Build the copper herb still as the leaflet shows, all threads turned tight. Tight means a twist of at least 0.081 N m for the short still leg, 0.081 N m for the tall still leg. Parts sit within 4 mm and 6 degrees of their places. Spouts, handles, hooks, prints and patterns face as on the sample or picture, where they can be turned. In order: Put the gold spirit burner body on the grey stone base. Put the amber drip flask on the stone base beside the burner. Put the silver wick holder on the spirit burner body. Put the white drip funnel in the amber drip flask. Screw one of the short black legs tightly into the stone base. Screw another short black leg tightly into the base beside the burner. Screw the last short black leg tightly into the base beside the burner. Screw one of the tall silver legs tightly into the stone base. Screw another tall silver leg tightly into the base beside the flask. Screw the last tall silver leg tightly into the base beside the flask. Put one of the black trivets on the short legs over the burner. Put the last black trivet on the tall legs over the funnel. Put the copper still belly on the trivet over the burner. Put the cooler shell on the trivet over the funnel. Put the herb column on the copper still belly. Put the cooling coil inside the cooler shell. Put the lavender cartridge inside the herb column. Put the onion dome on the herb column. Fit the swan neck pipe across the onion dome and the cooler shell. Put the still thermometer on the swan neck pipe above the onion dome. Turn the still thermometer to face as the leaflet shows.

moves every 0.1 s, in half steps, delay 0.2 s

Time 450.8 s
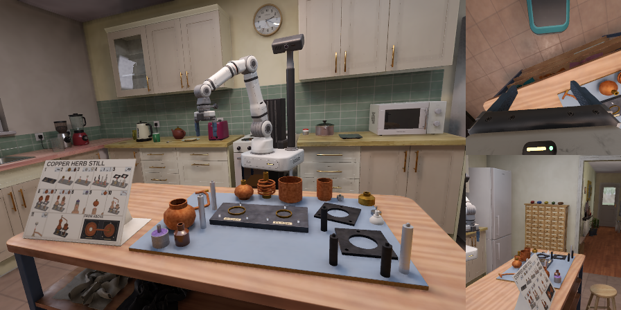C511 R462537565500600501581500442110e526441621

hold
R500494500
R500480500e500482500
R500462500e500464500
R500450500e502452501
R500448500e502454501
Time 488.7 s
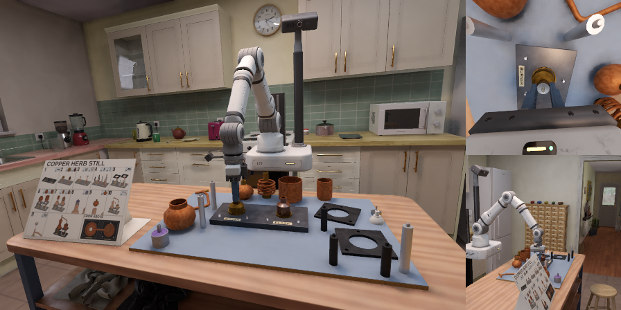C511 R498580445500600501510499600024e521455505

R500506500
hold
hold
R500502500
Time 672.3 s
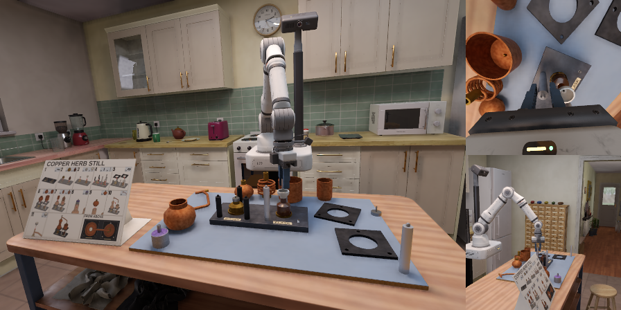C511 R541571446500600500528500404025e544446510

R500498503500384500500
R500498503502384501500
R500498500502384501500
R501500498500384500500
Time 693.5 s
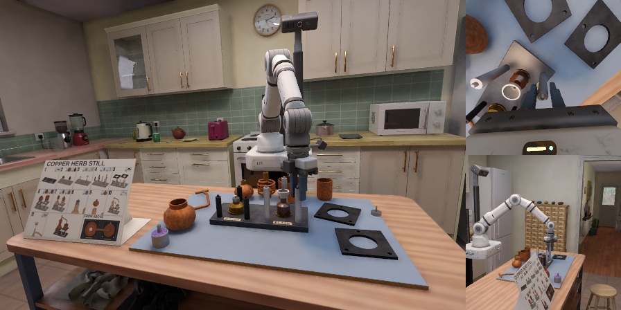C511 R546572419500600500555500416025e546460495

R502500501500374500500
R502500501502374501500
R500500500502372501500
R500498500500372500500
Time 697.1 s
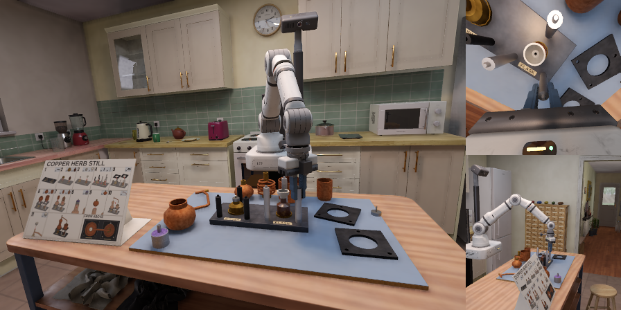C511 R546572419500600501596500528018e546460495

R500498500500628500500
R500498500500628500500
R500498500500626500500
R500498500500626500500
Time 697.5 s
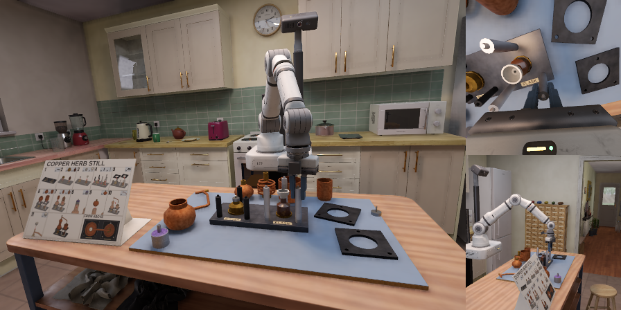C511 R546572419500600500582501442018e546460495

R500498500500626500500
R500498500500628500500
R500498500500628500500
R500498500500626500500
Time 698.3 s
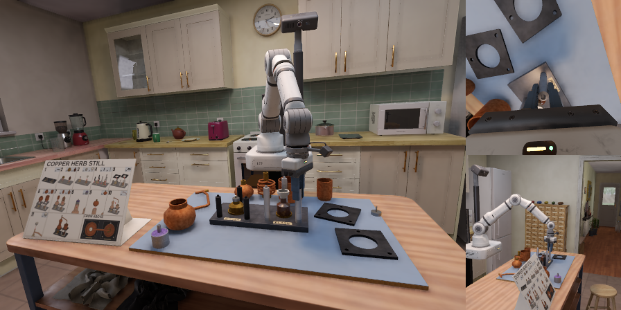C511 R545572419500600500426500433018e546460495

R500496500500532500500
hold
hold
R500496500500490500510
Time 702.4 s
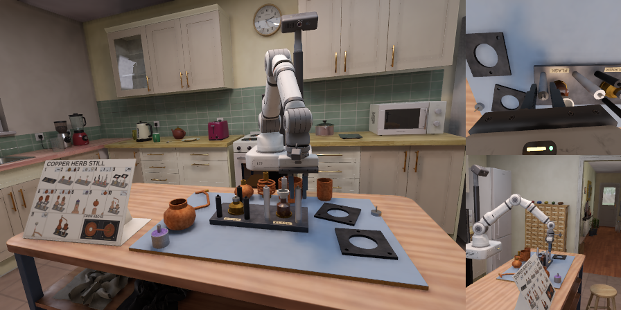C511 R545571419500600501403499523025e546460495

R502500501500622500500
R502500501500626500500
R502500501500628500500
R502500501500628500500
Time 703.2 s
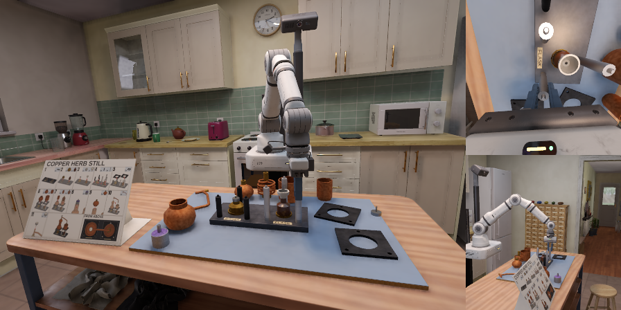C511 R545571419500600501527500596018e546460495

R501498498500626500500
R501498498500626500500
R501498498500628500500
R501498498500628500500
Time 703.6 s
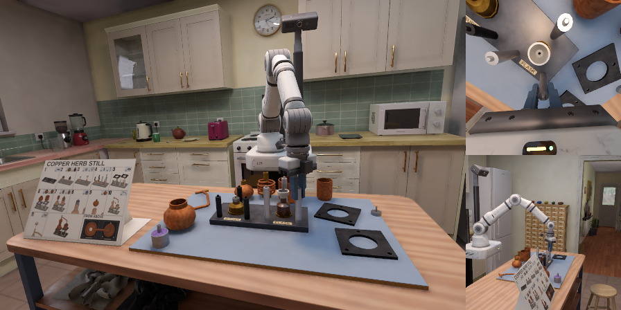C511 R545571419500600500592500539018e546460495

R501498498500626500500
R501498498500626500500
R501498498500626500500
R500498500500628500500
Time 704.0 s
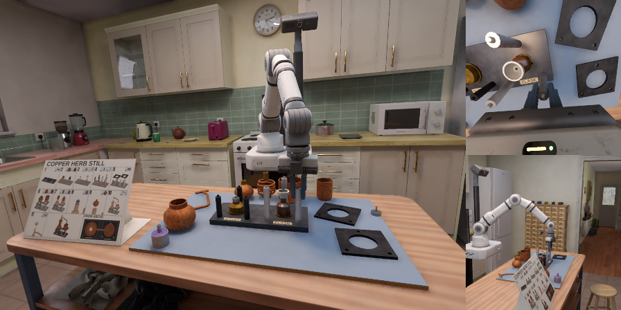C511 R546572419500600500588501452018e546460496

R500498500500628500500
R500498500500626500500
R500498500500626500500
R500498500500626500500
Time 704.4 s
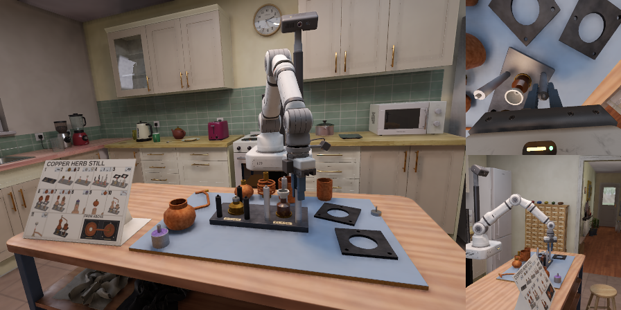C511 R546572419499600500517500401018e547460496

R500498500500628500500
R500498500500628500500
R500498500500628500500
R500498500500618500500
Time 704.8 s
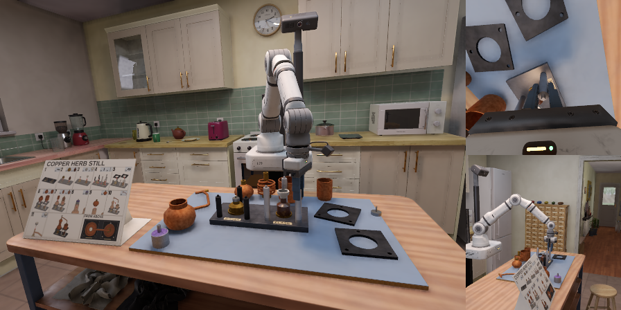C511 R546572419499600500442500418018e547460495

R500498500500576500500
R500498500500530500500
R500498500500506500500
hold
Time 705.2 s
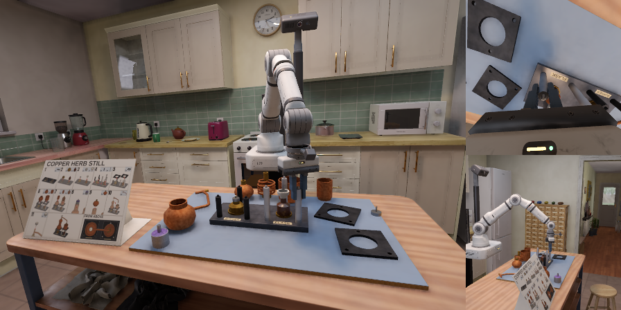C511 R546572419499600501402500481018e546460495

hold
R500498500500490500510
R500498500500474500507
R500498500500440500500
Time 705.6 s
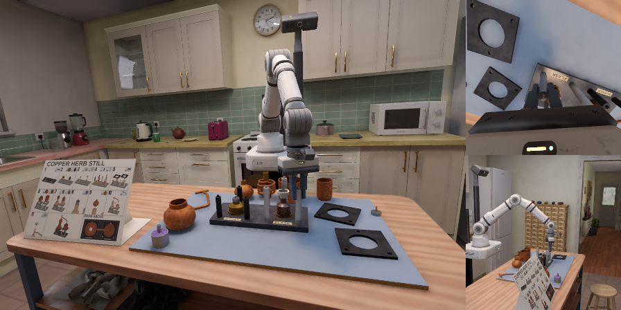C511 R546572419499600501401500483018e546460495

R500498500500406500500
R500500503500388500500
R500500503500384500500
R500500500500384500500
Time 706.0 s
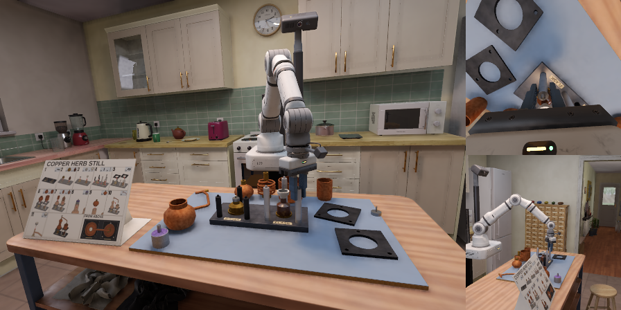C511 R546571419499600500421500439025e547460495

R500498500500384500500
R500500500500384500500
R500500500500384500500
R500500500500384500500
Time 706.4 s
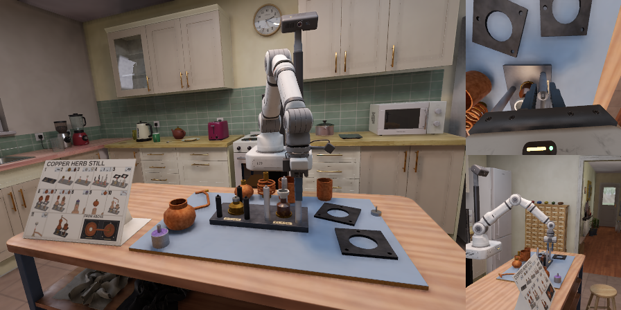C511 R546571419499600500491500400025e547460495

R500498500500384500500
R499498502500384500500
R499500502502384501500
R500500500502384501500
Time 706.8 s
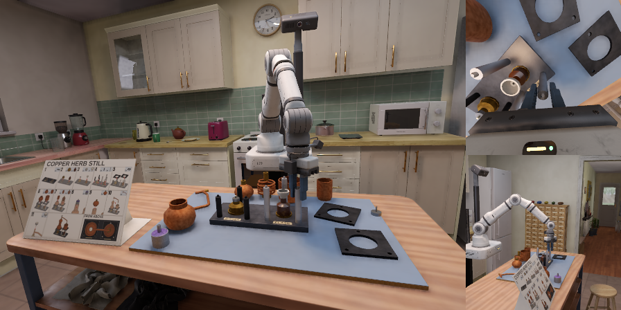C511 R546571419500600500567500426025e546460496

R503500500500384500500
R502500501500384500500
R499500502500390500500
R500498500500428500500
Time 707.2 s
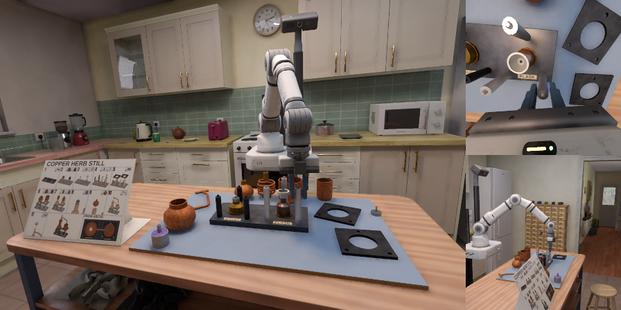C511 R546571419499600500600501499025e547460495

hold
R500498500500496500500
hold
R500500500500502500485
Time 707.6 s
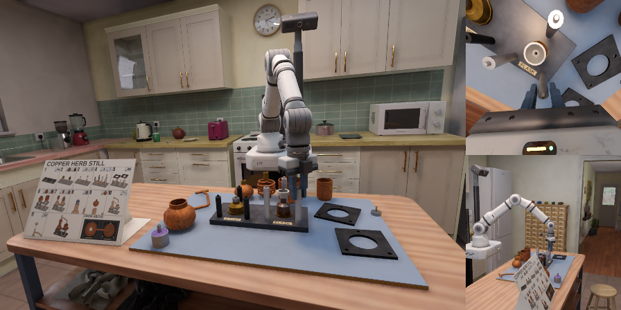C511 R546571419500600500592500540025e547460496

R500500500500510500500
R502500501500524500500
R500500500500560500500
R500500500500594500500
R500500500500612500500
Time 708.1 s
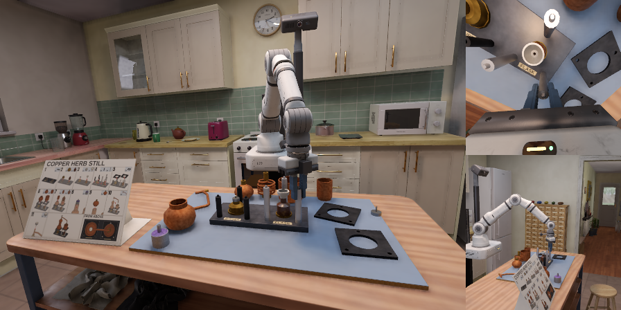C511 R546571419500600500594500535019e547460496

R502500501500616500500
R502500501500616500500
R502500501500616500500
R502500501500616500500
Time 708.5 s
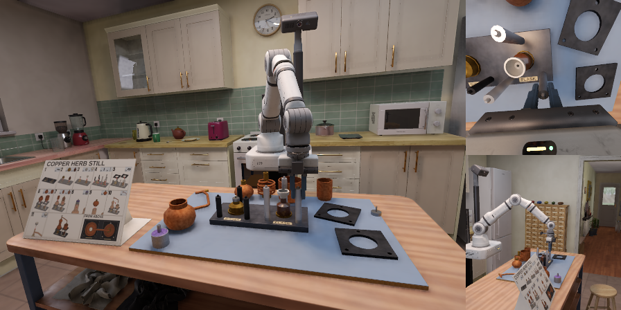C511 R545571419499600500592501461018e547460495

R502500501500616500500
R502500501500618500500
R500500500500620500500
R500500500500618500500
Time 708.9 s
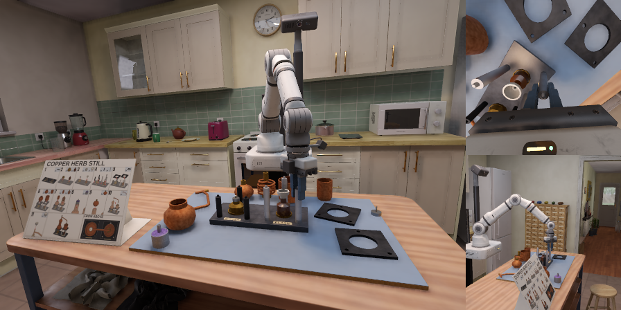C511 R546571419499600500536501407019e546460495

R500500500500618500500
R500500500500618500500
R500500500500618500500
R500500500500618500500
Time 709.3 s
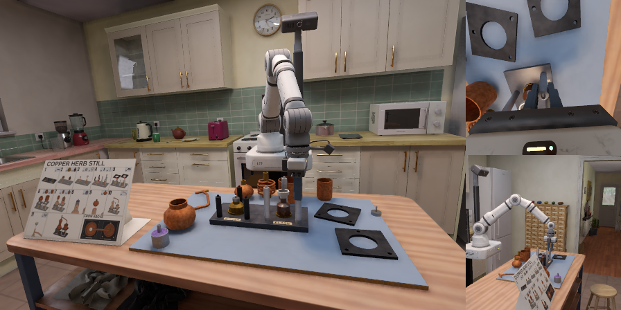C511 R546571419500600500455500411019e546460495

R500500500500612500500
R500500500500572500500
R500498500500530500500
hold
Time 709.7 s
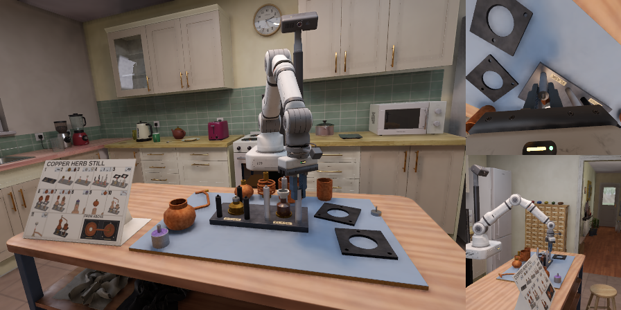C511 R546571419499600500404500471019e546460495

R500498500500502500500
R500498500500502500500
R500498500500506500500
R500498500500508500500
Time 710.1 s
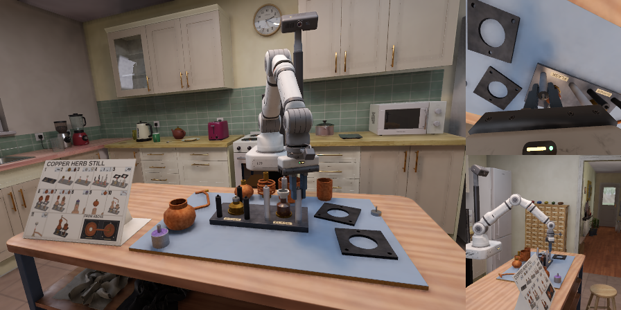C511 R546571419500600500401500483018e546460495

hold
hold
R500498500500502500500
hold
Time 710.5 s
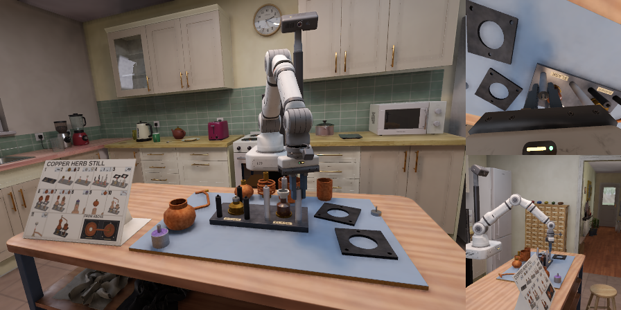C511 R546571419500600501401500487018e546460495

hold
R500498500500502500500
hold
hold
R500498500500502500512
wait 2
R500500503
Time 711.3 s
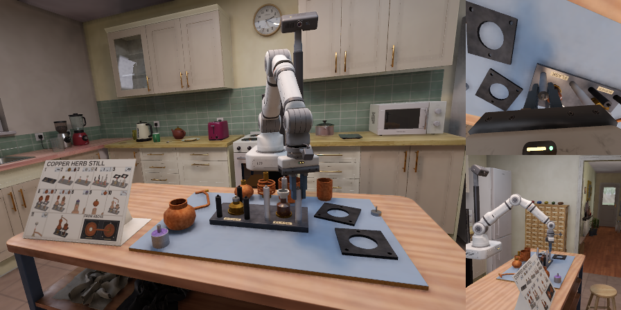C511 R546571419500600501401500488019e546460495

hold
hold
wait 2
R500492500
R500478500
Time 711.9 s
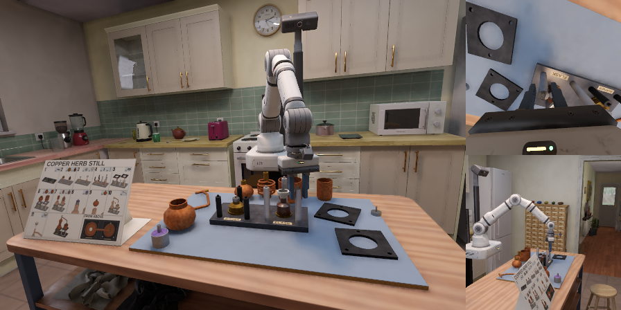C511 R546571419500600501401500488030e546460495

R500462500
R500450500
R500450500
R500460500
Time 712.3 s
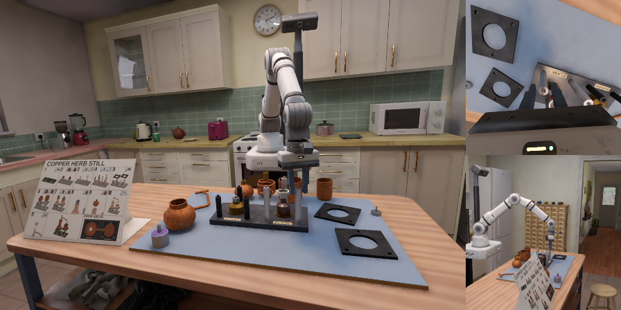C511 R546566419500600501401500488030e547459497

R500474500
hold
hold
hold
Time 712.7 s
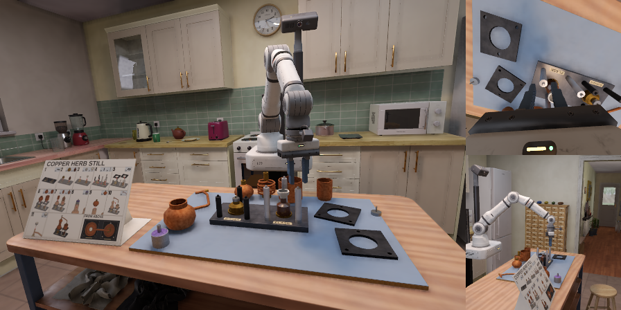C511 R546559419500600500401500488030e547455500

R500514500500468500500
R500530500500436500500
R500544500500414500500
R500548500500408500500
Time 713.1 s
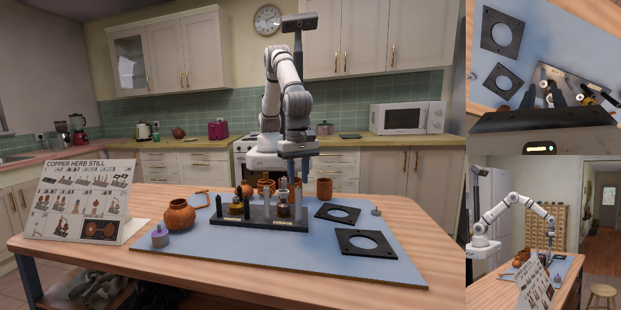C511 R546561419499600501403500474030e547456500

R500542503500414500500
R502534501500430500500
R500518500498458499500
R500506500
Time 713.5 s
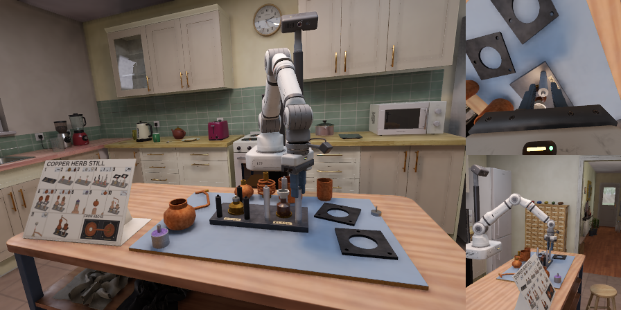C511 R546570419499600501435500424030e547459496

R499500502500498500500
hold
R500500500500500500480
R500498500500502500500
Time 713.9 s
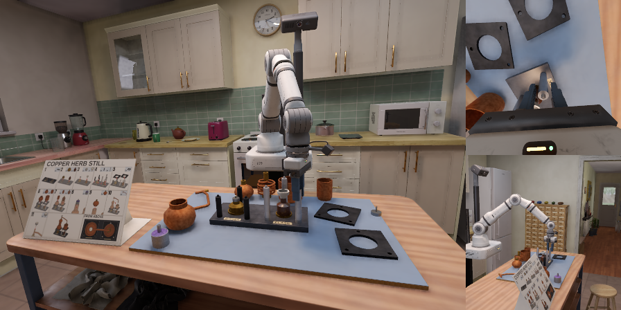C511 R546571419499600500445500416030e546460495

R500498500500512500500
R500500500500550500500
R500500500500588500500
R500500500500610500500
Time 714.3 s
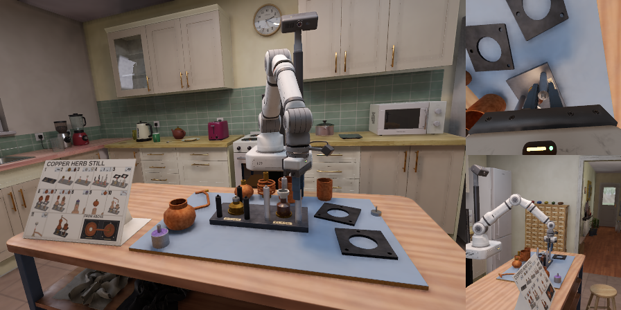C511 R546571419499600500440500420019e546460495

R500500500500610500500
R500500500500572500500
R500500500500530500500
hold
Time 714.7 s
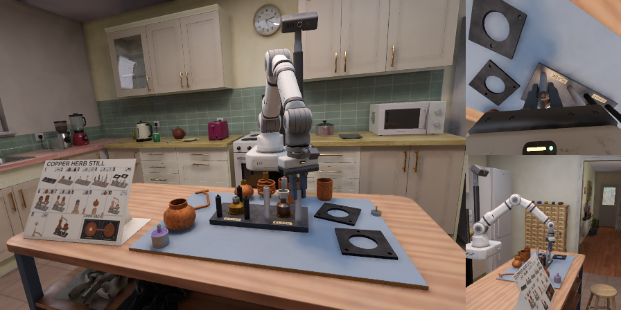C511 R546571419500600500402500479019e546460495

R500500500500502500500
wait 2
R500500500500504500500
R500500500500508500500
hold
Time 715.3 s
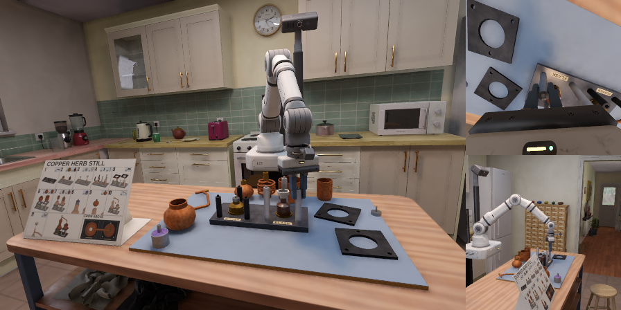C511 R546571419500600500401500484018e546460495

hold
R500500500500492500510
R502500501500476500507
R502500501500436500500
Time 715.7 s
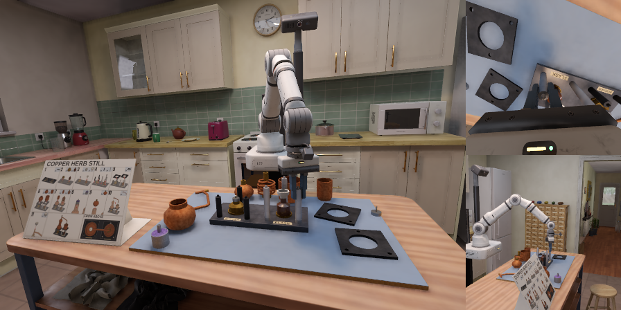C511 R546571419500600500401500487018e546460495

R500500500500400500500
R499498502500380500500
R499500502500384500500
R500500500500424500500
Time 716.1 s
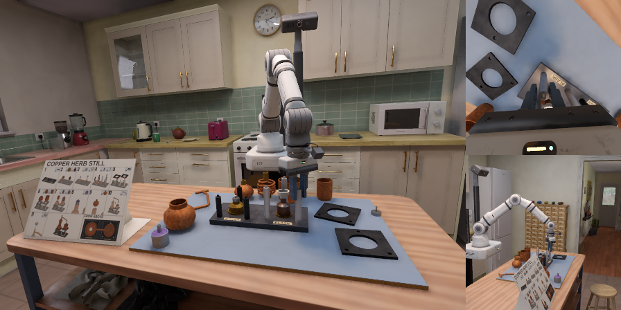C511 R546571419499600500414500449025e547460495

R500500500500468500500
hold
hold
R500498500500504500485
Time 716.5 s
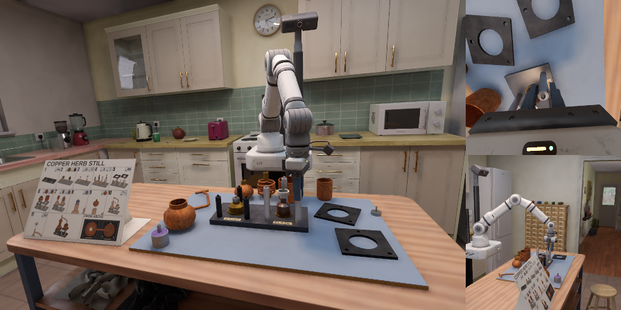C511 R546571419499600500454500411025e547460495

R500500500500510500500
R500500500500538500500
R500500500500570500500
R500500500500588500500
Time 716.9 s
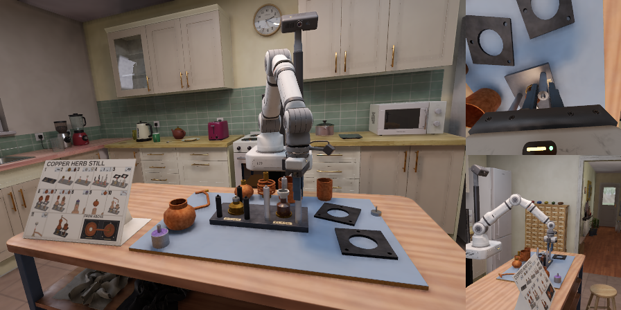C511 R546571419499600500452500412019e547460495

R500500500500586500500
R500500500500556500500
R500500500500524500500
hold
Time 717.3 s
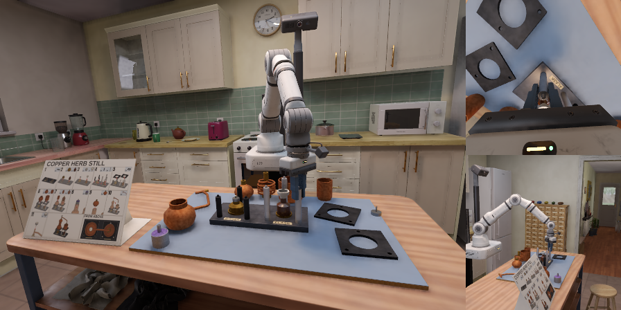C511 R546571419499600500414500449019e547460495

hold
R500500500500502500525
hold
hold
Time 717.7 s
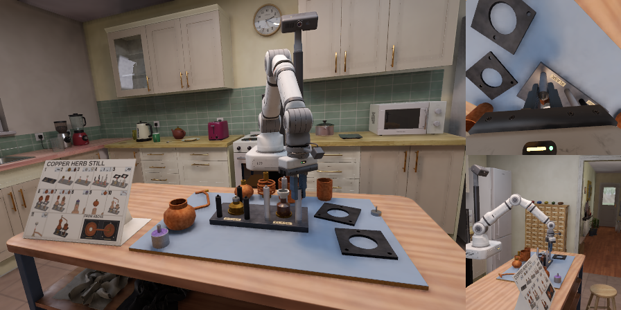C511 R546571419499600501409500457018e547460495

hold
hold
hold
hold
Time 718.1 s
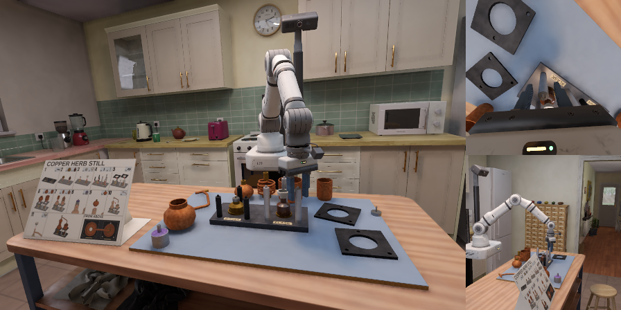C511 R546571419499600501409500458043e547460495

hold
R499494502
R499476502
R502452501
R504428501500498500500
R510420502500496500500
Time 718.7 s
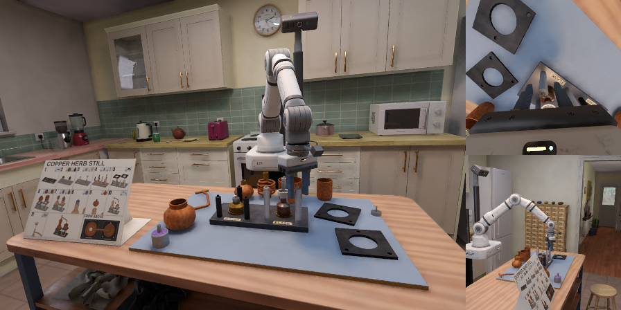C511 R545569419499600501409500458043e546460496

R535450510500484500500
R564496521500470500500
R591542527500458500500
R603566531500454500500
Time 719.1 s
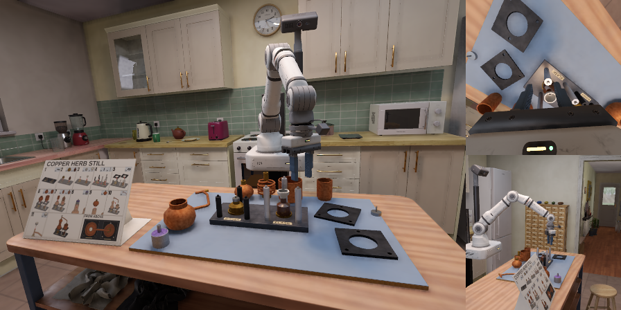C511 R548556420500600500411500454043e548454501

R597584532500456500500
R582592526500462500500
R559598517500472500500
R540598513501482498500
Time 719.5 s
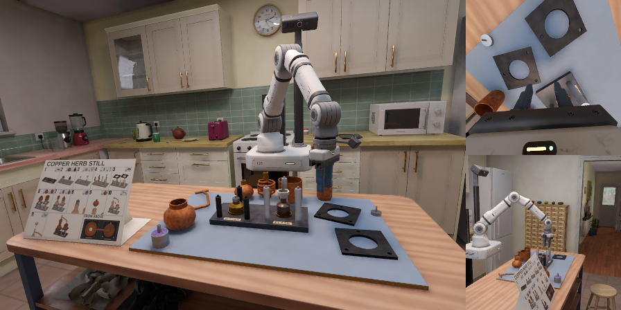C511 R570571427499600500432499427043e558455500

R521580508501490498500
R508556503
R502528501
hold
